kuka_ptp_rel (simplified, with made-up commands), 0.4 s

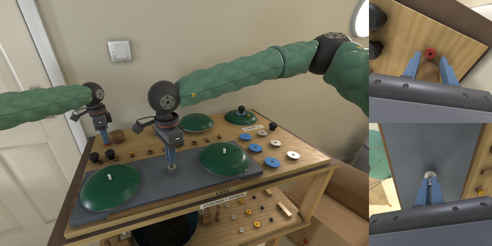R joints 108 18 -99 112 -75 80 -13, 611 123 96, 0 0 -100, 97 25 0, 6. L joints 109 46 -114 85 104 -81 -46, 894 363 52, 0 0 -100, 99 17 0, 41. Torso joints 473. Base. Camera 182 187 455, 85 -23 -47, -28 -96 -4

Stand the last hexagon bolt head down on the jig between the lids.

R: PTP_REL {A1 -0.14, A2 -0.19, A3 -0.09, A4 -0.14, A5 -0.13, A6 -0.06, A7 0.04}
R: GRIP(0.0)
L: PTP_REL {A1 -0.04, A2 0.02, A3 0.01, A4 -0.06, A5 0.02, A6 0.01, A7 -0.08}
SET_base({forward 0.1, left 0.0, turn_left 0.04})
